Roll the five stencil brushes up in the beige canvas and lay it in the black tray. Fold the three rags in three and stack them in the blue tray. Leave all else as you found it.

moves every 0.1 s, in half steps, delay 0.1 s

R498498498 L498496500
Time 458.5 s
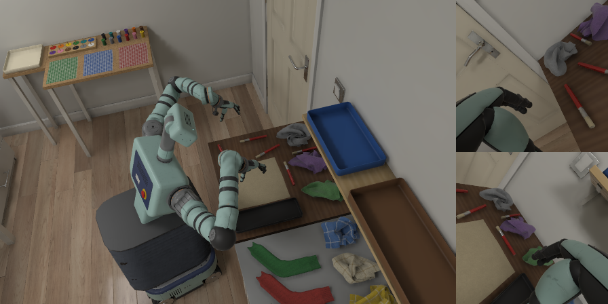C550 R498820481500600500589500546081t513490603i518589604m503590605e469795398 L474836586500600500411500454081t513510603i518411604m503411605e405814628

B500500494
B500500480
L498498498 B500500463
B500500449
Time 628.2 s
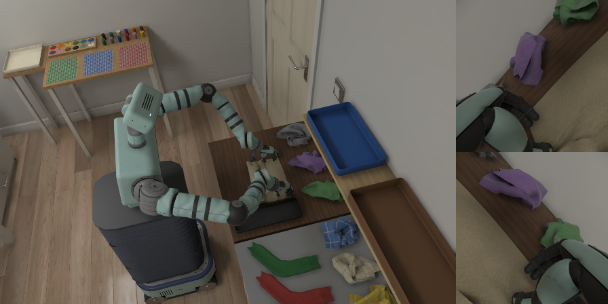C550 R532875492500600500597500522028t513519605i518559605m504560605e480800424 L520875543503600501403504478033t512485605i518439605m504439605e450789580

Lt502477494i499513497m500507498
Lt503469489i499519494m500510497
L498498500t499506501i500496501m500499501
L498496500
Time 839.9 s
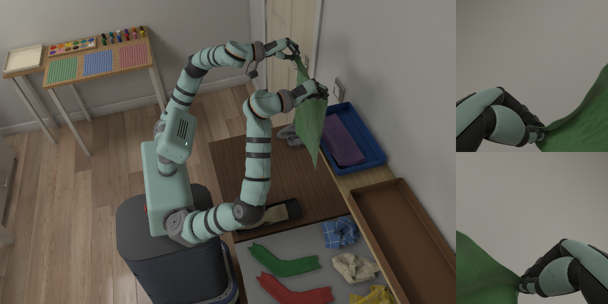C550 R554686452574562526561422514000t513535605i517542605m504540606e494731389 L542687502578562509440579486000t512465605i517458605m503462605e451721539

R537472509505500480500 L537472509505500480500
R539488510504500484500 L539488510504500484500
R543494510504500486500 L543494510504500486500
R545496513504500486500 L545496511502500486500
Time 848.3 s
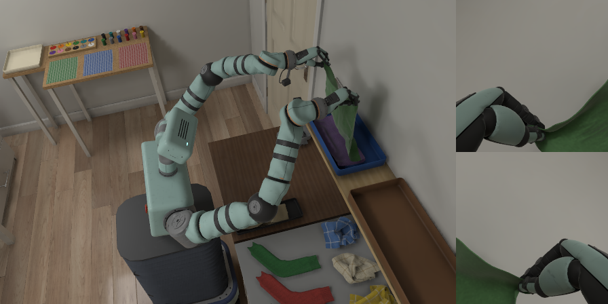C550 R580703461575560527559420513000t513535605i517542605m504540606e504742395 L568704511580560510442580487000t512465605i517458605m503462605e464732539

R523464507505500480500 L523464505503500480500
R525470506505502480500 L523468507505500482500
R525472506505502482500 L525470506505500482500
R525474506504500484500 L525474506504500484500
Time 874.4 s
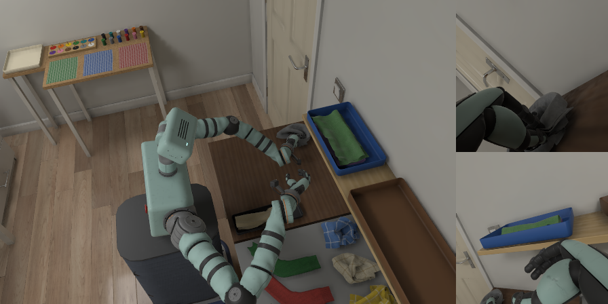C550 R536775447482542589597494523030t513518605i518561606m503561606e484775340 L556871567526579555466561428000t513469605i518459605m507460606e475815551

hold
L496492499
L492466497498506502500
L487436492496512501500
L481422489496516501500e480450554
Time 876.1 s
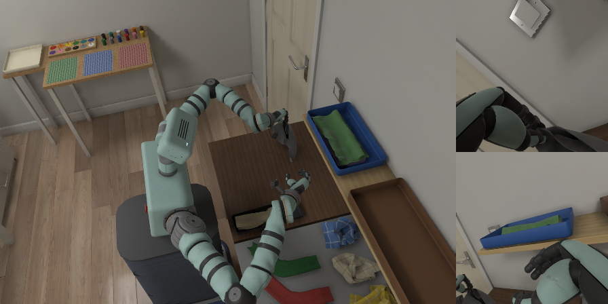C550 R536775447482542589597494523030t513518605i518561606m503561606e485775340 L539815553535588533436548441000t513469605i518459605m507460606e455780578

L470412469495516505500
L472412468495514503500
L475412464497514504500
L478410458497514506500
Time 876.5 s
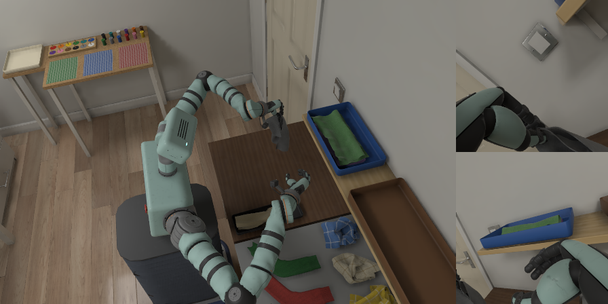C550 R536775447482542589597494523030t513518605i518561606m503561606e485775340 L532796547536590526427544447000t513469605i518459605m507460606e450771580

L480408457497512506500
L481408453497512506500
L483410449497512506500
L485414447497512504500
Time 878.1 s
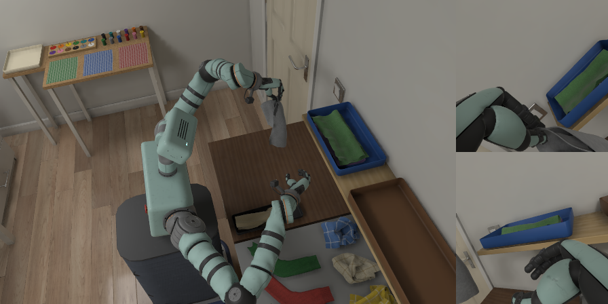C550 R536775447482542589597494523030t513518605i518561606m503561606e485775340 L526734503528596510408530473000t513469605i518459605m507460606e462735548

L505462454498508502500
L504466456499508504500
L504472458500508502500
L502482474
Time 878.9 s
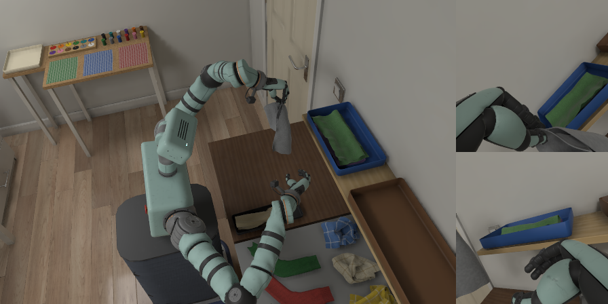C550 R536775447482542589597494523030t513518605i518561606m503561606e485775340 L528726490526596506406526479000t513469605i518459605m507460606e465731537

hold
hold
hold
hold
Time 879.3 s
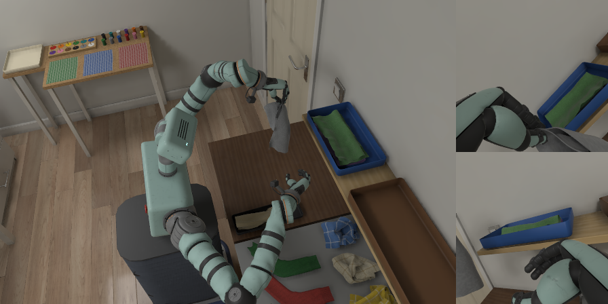C550 R536775446482542589597494523030t513518605i518561606m503561606e485775340 L528726490526596506406526479000t513469605i518459605m507460606e465731537

hold
hold
hold
hold
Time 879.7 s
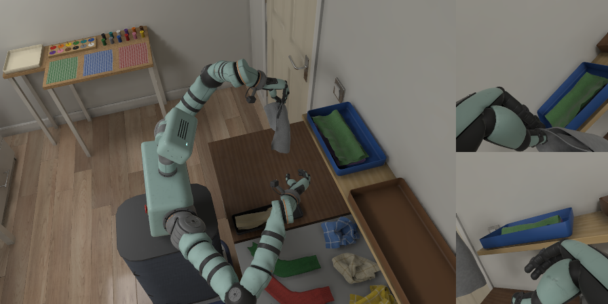C550 R536775447482542589597494523030t513518605i518561606m503561606e485775340 L528726490526596506406526479000t513469605i518459605m507460606e465731537

hold
hold
hold
hold
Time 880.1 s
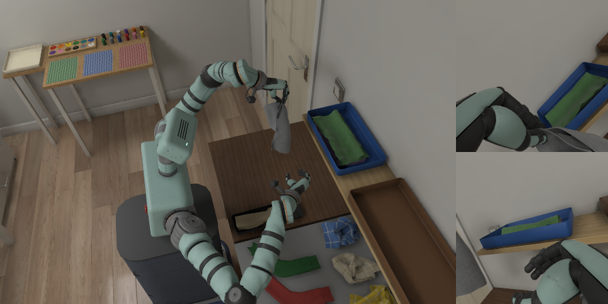C550 R536775446482542589597494523030t513518605i518561606m503561606e485775340 L528726490526596506406526479000t513469605i518459605m507460606e465731537

hold
hold
hold
hold
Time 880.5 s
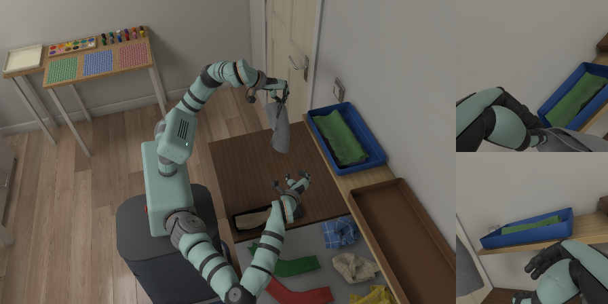C550 R536775446482542589597494523030t513518605i518561606m503561606e485775340 L528726490526596506406526479000t513469605i518459605m507460606e465731537

hold
hold
hold
hold
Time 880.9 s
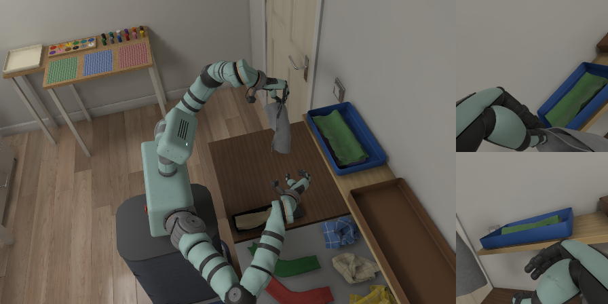C550 R536775446482542589597494523030t513518605i518561606m503561606e485775340 L528726490526596506406526479000t513469605i518459605m507460606e465731537

hold
hold
hold
hold
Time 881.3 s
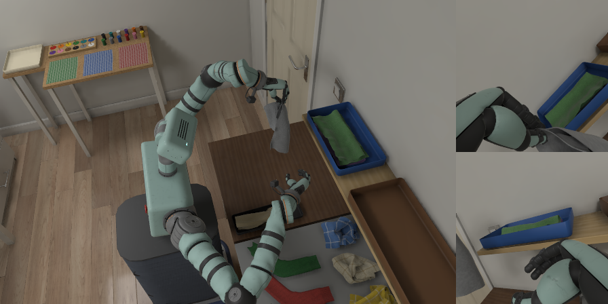C550 R536775446482542589597494523030t513518605i518561606m503561606e485775340 L528726490526596506406526479000t513469605i518459605m507460606e465731537

hold
hold
R495502503508496511500
R491506505517494525500
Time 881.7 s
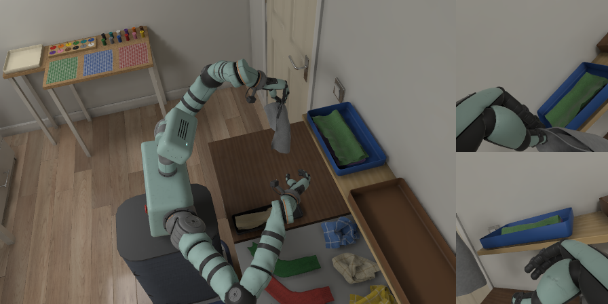C550 R536775446482542589597494523030t513518605i518561606m503561606e485775340 L528726490526596506406526479000t513469605i518459605m507460606e465731537

R491508505518492529500
R491508507518492529500
R489508508520492529500
R489508508520492529500
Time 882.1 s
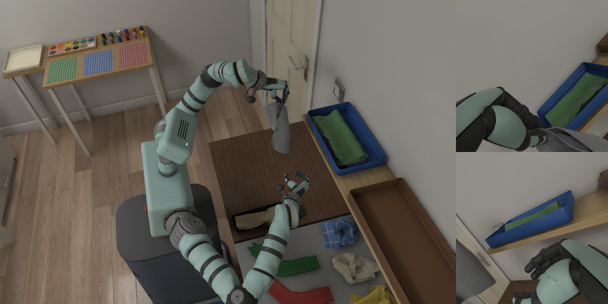C550 R534777447470525592595510528030t513518605i518561606m503561606e486780340 L528726490526596506406526479000t513469605i518459605m507460606e465731537

R489508508518492527500
R488508510518492527500
R488508510520492529500
R488510510520490529500
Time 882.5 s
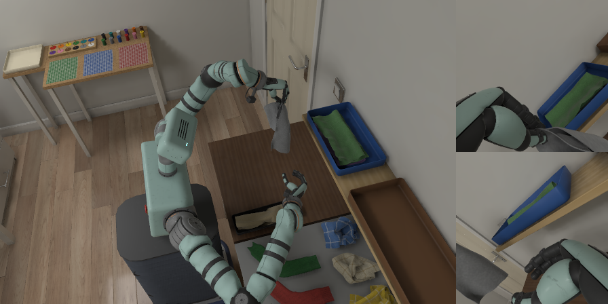C550 R532779449461503592589526537030t513518605i518561606m503561606e487788340 L528726490526596506406526479000t513469605i518459605m507460606e465731537

R488510512518490527500
R486510512518492529500
R486510512520492529500e506560517
R486508514520492527500e505572523
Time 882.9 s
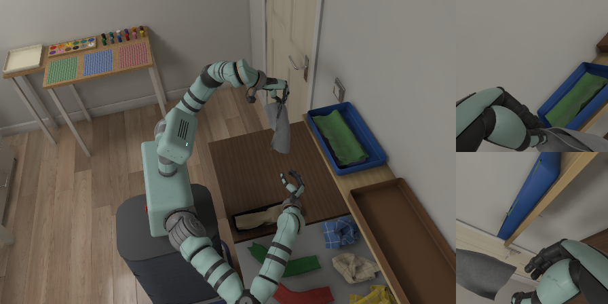C550 R529781451457477587578540549030t513518605i518561606m503561606e489802343 L528726490526596506406526479000t513469605i518459605m507460606e465731537

R486510514518492527500e502572525
R486510514518492529500e498568526
R486510516518492529500e496568530
R484510516518492529500e493568533
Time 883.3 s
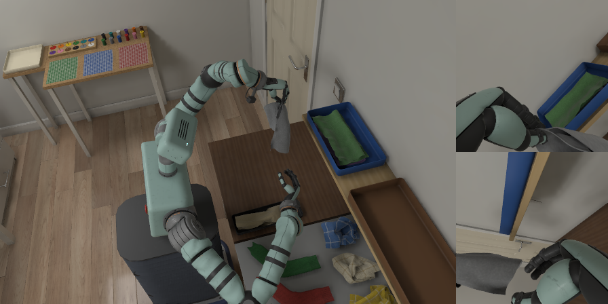C550 R527783454459456580565547560030t513518605i518561606m503561606e488817349 L528726490526596506406526479000t513469605i518459605m507460606e465731537

R483514518520492529500e489568535
R483514518520492527500e489560535
R483512520518492527500e487558536
R481512519518492527500e482560540
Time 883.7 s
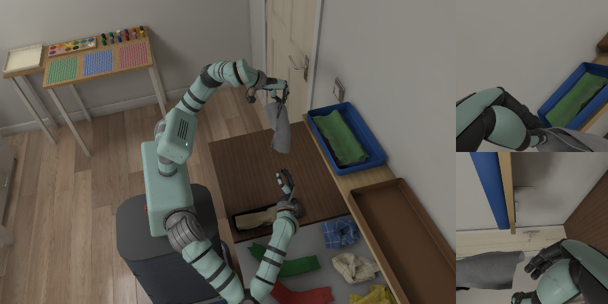C550 R525786457465438571552550569030t513518605i518561606m503561606e486827354 L528726490526596506406526479000t513469605i518459605m507460606e465731537

R481512519518490529500
R483510520520490529500
R483510522520492527500e478550543
R483508522518492529500e473552547
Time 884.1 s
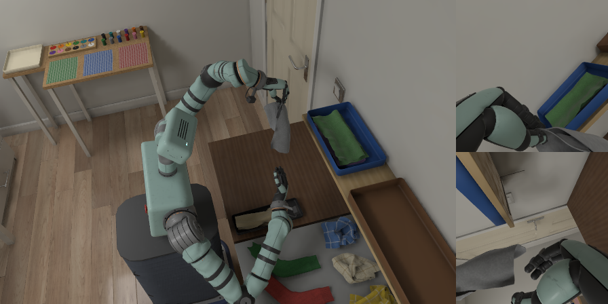C550 R522788461476422558536548580030t513518605i518561606m503561606e482839362 L528726490526596506406526479000t513469605i518459605m507460606e465731537

R483506522518492529500
R483504522518492527500
R483504522518492529500
R485502522518492529500
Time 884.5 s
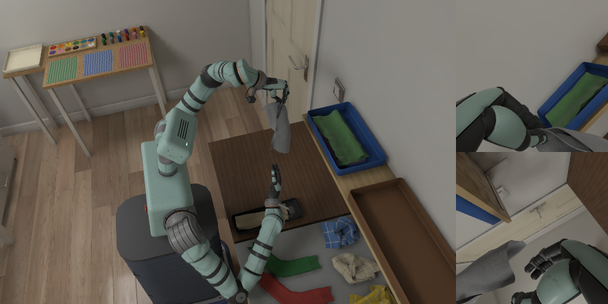C550 R519790465491411545521542588030t513518605i518561606m503561606e476849371 L528726490526596506406526479000t513469605i518459605m507460606e465731536

R485498522518492527500e468536552
R485496522518492527500
R484494524520492529500
R484494524520492529500
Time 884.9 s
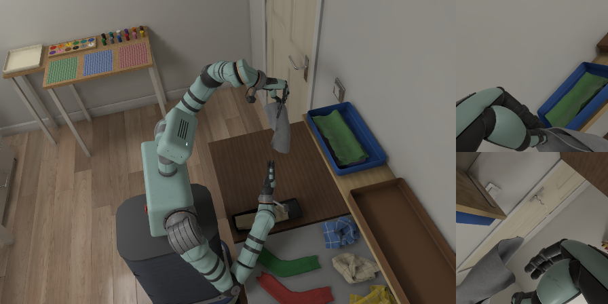C550 R517790469509405531507532595030t513518605i518561606m503561606e469856381 L528726490526596506406526479000t513469605i518459605m507460606e465731536

R485492522518492527500
R487492522518490527500
R486490524518490529500
R486488524518492529500
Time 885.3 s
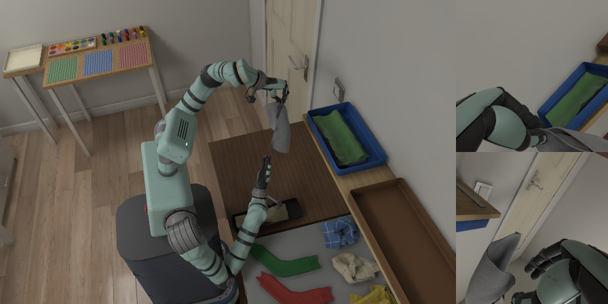C550 R515789474528406518495517598030t513518605i518561606m503561606e463861391 L528726490526596506406526479000t513469605i518459605m507460606e465731536

R486486524518492529500
R487486522518492527500
R490490515512496516500
hold
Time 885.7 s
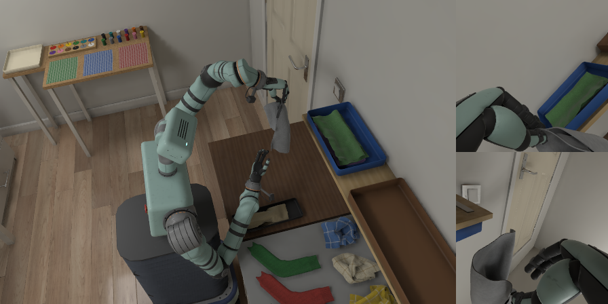C550 R513787479549413506486500599030t513518605i518561606m503561606e456863404 L528726490526596506406526479000t513469605i518459605m507460606e465731536

hold
hold
R498496498
R498494500
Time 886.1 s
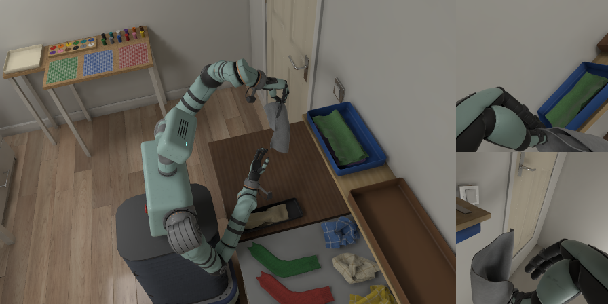C550 R513787479549413506486499599030t513518605i518561606m503561606e455863404 L528726490526596506406526479000t513469605i518459605m507460606e465731536

R501486504
R505476509
R509472509
R509472507
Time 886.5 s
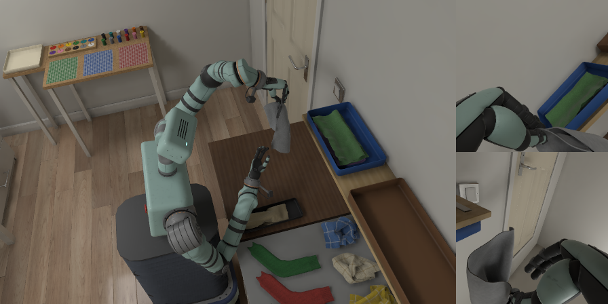C550 R513785480549413506486499599030t513518605i518561606m503561606e459862405 L528726490526596506406527479000t513469605i518459605m507460606e465731536

R510472503
R510472501
R512472502
R512474500
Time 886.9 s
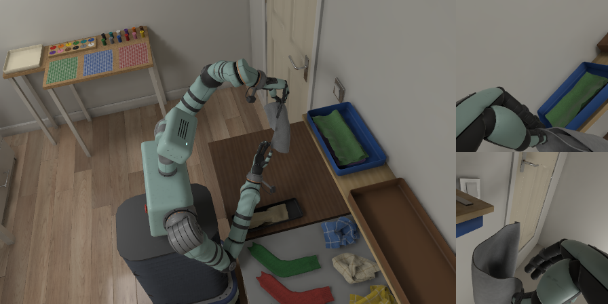C550 R517778482549413506486499599030t513518605i518561606m503561606e468859406 L528726490526596506406526479000t513469605i518459605m507460606e465731536

R506482499
hold
hold
hold
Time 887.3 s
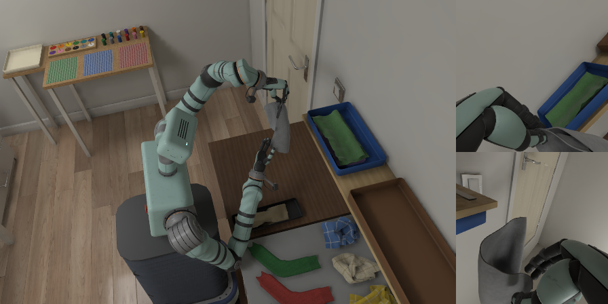C550 R518776482549413506486499599030t513518605i518561606m503561606e471858406 L528726490526596506406526479000t513469605i518459605m507460606e465731536

hold
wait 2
R502498500
R504496499t500504500i500496500m500496500
R502496498t500506500i500493500m500494500
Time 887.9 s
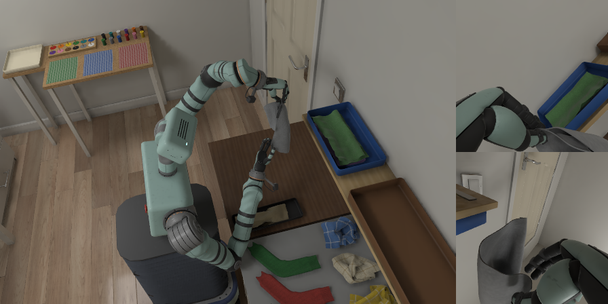C550 R519776482549413506486499599029t513519605i518560606m503560606e471857406 L528726490526596506406526479000t513469605i518459605m507460606e465731536

hold
Rt500505500i500493500m500494500
Rt500505500i500493500m500494500
Rt500505500i500493500m500494500
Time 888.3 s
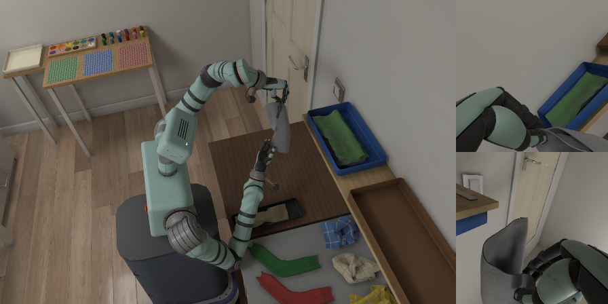C550 R519776482549413506486499599014t513525605i518552606m503553606e471857406 L528726490526596506406526479000t513469605i518459605m507460606e465731536

Rt500505500i500493500m500494500
Rt500505500i500493500m500494500
Rt499505499i500494499m500494499
Rt499506499m500494499
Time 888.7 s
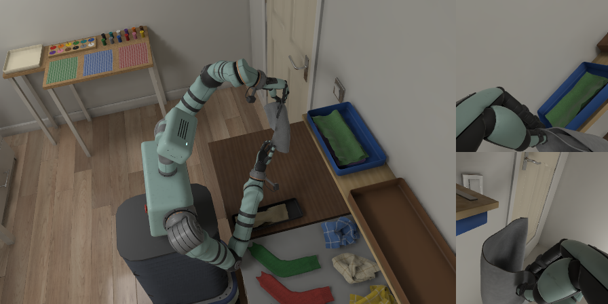C550 R519776482549413506486499599001t513531605i518544606m503545606e471857406 L528726490526596506406526479000t513469605i518459605m507460606e465731536

Rt500505500i500494499m500494500
Rm500495500
Rt500506500m500495500
Ri499497499m500498499
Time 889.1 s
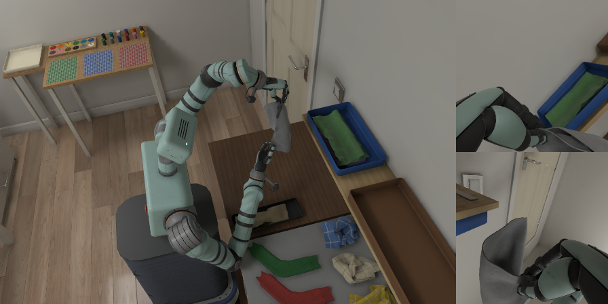C550 R519776482549413506486499599000t512532606i518541605m503541606e471857406 L528726490526596506406526479000t513469605i518459605m507460606e465731536

Rt501514496i499492497m501494497
Rt503522491i498487494m501492495
Rt503526488i497484492m501490494
Rt503525489
hold
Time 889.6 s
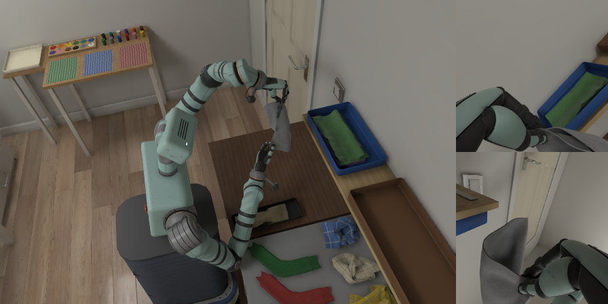C550 R519776482549413506486499599000t512534606i518540605m503540606e471857406 L528726490526596506406526479000t513469605i518459605m507460606e465731536

Rm499490495
hold
hold
hold
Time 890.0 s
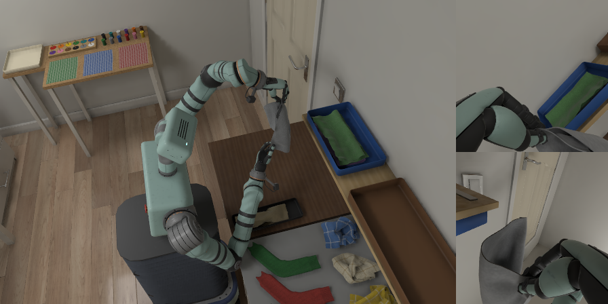C550 R519776482549413506486499599000t512534605i519540605m503540606e471857406 L528726490526596506406526479000t513469605i518459605m507460606e465731536

hold
hold
hold
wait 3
R498496498498500498500
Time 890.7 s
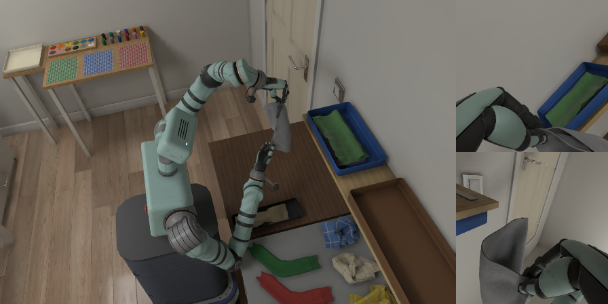C550 R519776482549413506486499599000t512534605i518540605m503539606e471857406 L528726490526596506406526479000t513469605i518459605m507460606e465731536

R501494494492502489500 L495498503498500500500
R503492490485506478500 L493498509496502501500
R504490486484508473500 L492500511494502501500
R504488486484508473500 L494502511494502499500
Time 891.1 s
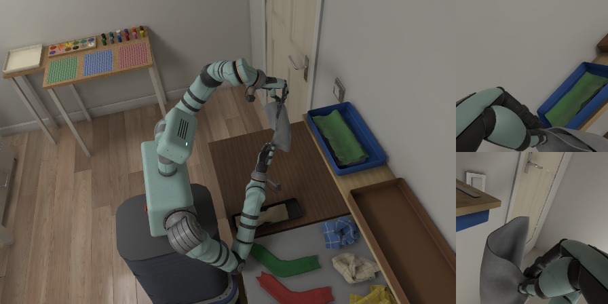C550 R520775480539409512490508599000t512534605i518540605m503539606e478854398 L527726491525597504406525479000t513469605i518459605m507460606e464732539

R504486486484508473500 L492500511494502499500
R504488486482508473500 L492500511492502501500
R502488486482508473500 L492504511492500501500
R504488486484506473500 L494504511494500501500
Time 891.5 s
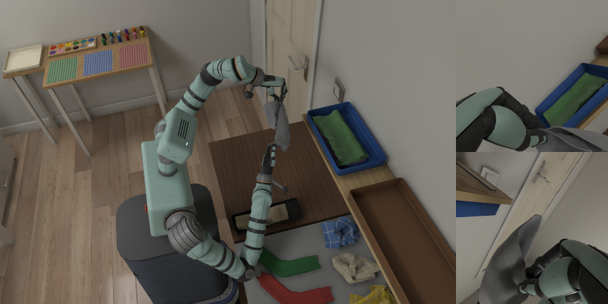C550 R520773478524405521497521598000t512534605i518540605m503539606e485849390 L527727493525597499405525479000t513469605i518459605m507460606e464733542

R504488488484506471500 L494504511494502501500
R504486488482508471500 L492504511494502501500
R504486486482508473500 L492506513494502501500
R502486486484508473500 L494506511494502501500
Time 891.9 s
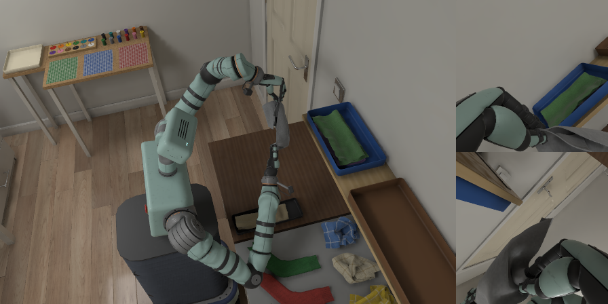C550 R521771476503406535510535593000t512534605i518540605m503539606e493838379 L526729496525597493405523478000t513469605i518459605m507460606e463735547

R502486488484508473500 L494506511494502501500
R504486488482508473500e518462470 L494506511494502501500
R504486486482508471500e516460472 L494506513492502499500
R504486486482508471500e514458472 L494508515490502499500
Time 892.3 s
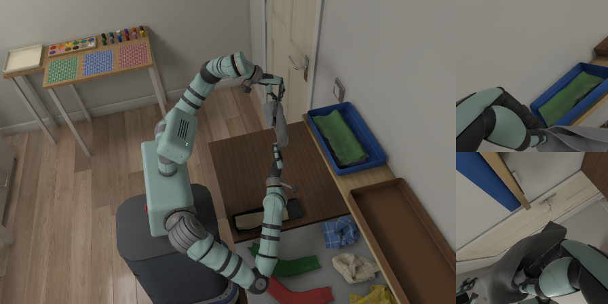C550 R522768473487413547524544587000t512534605i518540605m503539606e497829371 L525731499524596488405521478000t513469605i518459605m507460606e462738552

R504484488482508471500 L494510515492502501500
R506484489482508471500 L494512515492502501500e503524521
R508484487482508471500 L494514515490502501500
R508484487482508471500 L493514517490500501500
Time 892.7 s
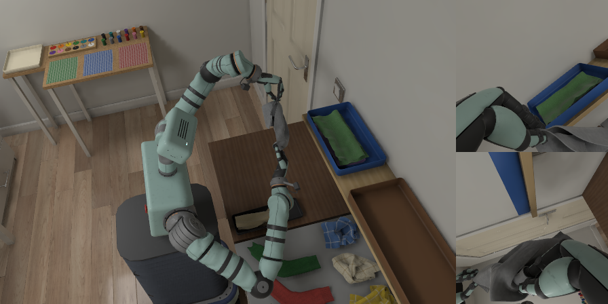C550 R523766471474423559537548579000t512534605i518540605m503539606e499821366 L525733501524595482404520479000t513469605i518459605m507460606e462741556

R506482487482508471500 L493514517492500501500
R506482489480508471500 L494514515492502499500
R506482489480508471500 L494516513490502499500
R506484489482508471500 L494516515490502501500
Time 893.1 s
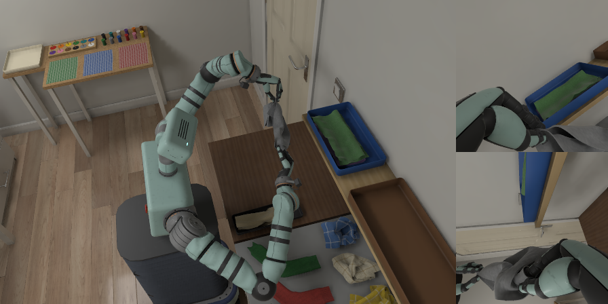C550 R525764468461443572554549568000t512534605i518539605m503539606e501808360 L524738505524593474404519478000t513469605i518459605m507460606e460747563

R505484491482508471500 L494516513492502501500
R505482491482508471500 L494514511492502501500
R505482491482508471500 L495512509490502501500
R505482493482508471500 L495512507490502499500t502476490i498515493
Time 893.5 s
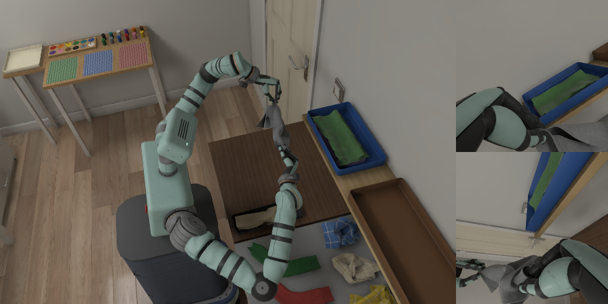C550 R526762466456460580567545559000t512534605i518539605m503538606e501801357 L523741507524592468404517478000t513469605i518459605m507460606e458750566

R503484494482508471500 L497512506492502499500t502484494i499507497m497502497
R501484496480508471500 L497508506492502501500t500501498i500490501m498490499
R501482494480510471500 L497506504490500501500t500513499i500482500m498484499
R503482494480510469500 L497508504490500499500t501516499i500481500m499480500
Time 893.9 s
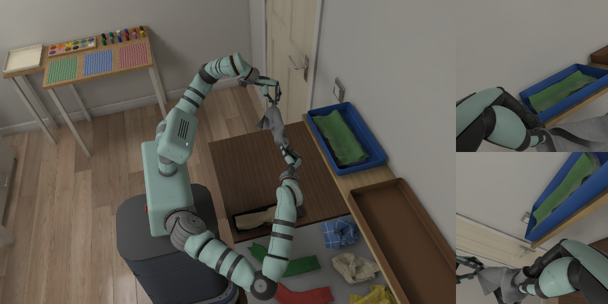C550 R528759465455485588581535547000t512534605i518539605m503538606e501789355 L523744508523589461404515478001t512468604i518455606m504455605e456755570

R501484496480508469500 L495506503490502499500t500514500i500486499m499486500
R501484496482508471500 L495506503490502501500t500506500
R501482496482508471500 L498506502492502501500i500498500m500498500
R501482496480508469500 L498506502492502499500
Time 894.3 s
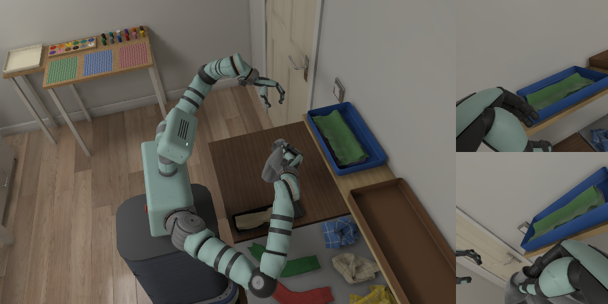C550 R529757464459506591589524538000t512534605i518539605m503538606e501783354 L523746509523586455404514478032t513483604i518439605m503438605e455757572

R501484496480508469500 L498506502490502499500
R500484498480508471500 L498506502490500501500
R500484498480510471500 L497506504492500501500
R498482498482510469500 L495506503492502499500
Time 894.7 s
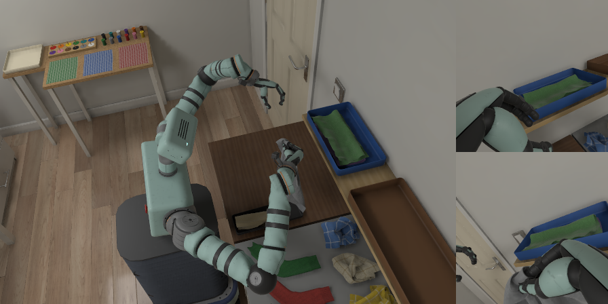C550 R530755464469528591595508530000t512534605i518539604m503538606e500776355 L523748509523583449403513478033t513483604i518438605m504438605e455760574

R498482498482508469500 L495508503490502499500
R498482500480508471500 L496510501490502499500
R498480502480508471500 L497510504492502501500
R498482502482508471500 L497510504492500501500
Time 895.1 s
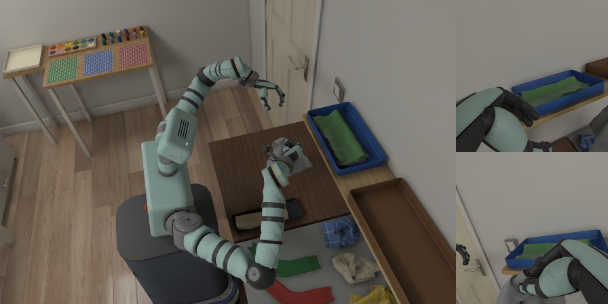C550 R531752463483547587597490524000t512534605i518539604m503538606e500770356 L523750509523579443403512478033t513483604i518438605m504438605e453764576

R498488500488504482500 L498504502494500499500
R498494500497502493500
R498496498
hold
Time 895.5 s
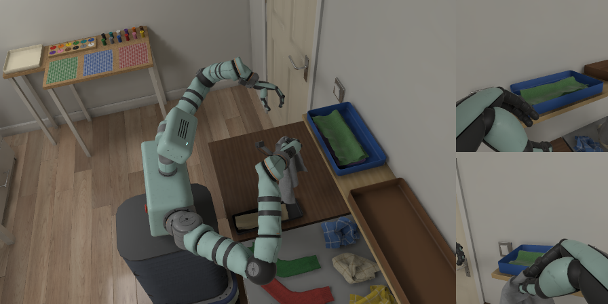C550 R531750463494556583595478522000t512534605i518539604m503538606e500767357 L523752510523576439403511478033t513483604i518438605m504438605e452766578

hold
hold
hold
R494496499
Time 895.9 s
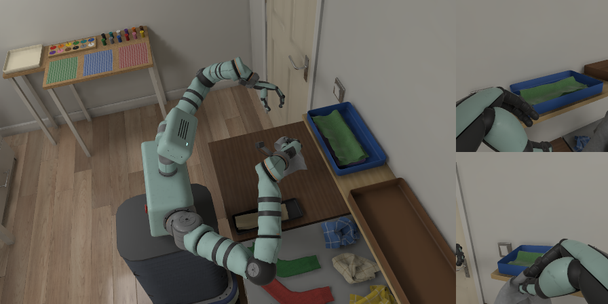C550 R531750463494556583595478522000t512534605i518539604m503538606e500767357 L523752510522576440403511478033t513483604i518438605m504438605e452766578

hold
hold
R498498500
hold
